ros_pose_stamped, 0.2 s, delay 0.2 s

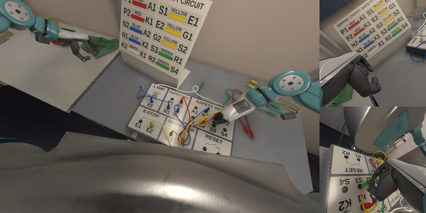R 299 -211 930, 1 10 -99, -50 86 9, 0, tips 18 42 106, 19 56 108, 7 45 63. L 499 375 1008, -8 -15 -98, -86 50 -1, 10, tips 18 -29 106, 18 -65 107, 7 -43 74. Base. Camera 125 9 1354, 44 6 -90, 14 -99 0
right_pose: {position: {x: 0.2991, y: -0.2107, z: 0.9296}, orientation: {x: -0.257, y: 0.965, z: 0.049, w: 0.018}}
right_gripper: {position: 0.0000}
right_thumb: {thumb_x: 0.0177, thumb_y: 0.0417, thumb_z: 0.1062}
right_index: {index_x: 0.0186, index_y: 0.0557, index_z: 0.1079}
right_middle: {middle_x: 0.0068, middle_y: 0.0448, middle_z: 0.0626}
left_pose: {position: {x: 0.4992, y: 0.3754, z: 1.0077}, orientation: {x: 0.496, y: -0.864, z: 0.046, w: 0.075}}
left_gripper: {position: 0.0095}
left_thumb: {thumb_x: 0.0176, thumb_y: -0.0293, thumb_z: 0.1061}
left_index: {index_x: 0.0176, index_y: -0.0646, index_z: 0.1074}
left_middle: {middle_x: 0.0065, middle_y: -0.0431, middle_z: 0.0743}
base: {forward: 0.0000, left: 0.0000, turn_left: 0.000}

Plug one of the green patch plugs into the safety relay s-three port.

right_pose: {position: {x: 0.2986, y: -0.2112, z: 0.9218}, orientation: {x: -0.257, y: 0.965, z: 0.049, w: 0.018}}
right_thumb: {thumb_x: 0.0193, thumb_y: 0.0514, thumb_z: 0.1008}
right_index: {index_x: 0.0204, index_y: 0.0465, index_z: 0.1024}
right_middle: {middle_x: 0.0068, middle_y: 0.0448, middle_z: 0.0630}
left_pose: {position: {x: 0.4992, y: 0.3753, z: 1.0076}, orientation: {x: 0.496, y: -0.864, z: 0.046, w: 0.075}}
left_gripper: {position: 0.0097}
left_thumb: {thumb_x: 0.0175, thumb_y: -0.0294, thumb_z: 0.1060}
left_index: {index_x: 0.0175, index_y: -0.0645, index_z: 0.1073}
left_middle: {middle_x: 0.0065, middle_y: -0.0433, middle_z: 0.0739}
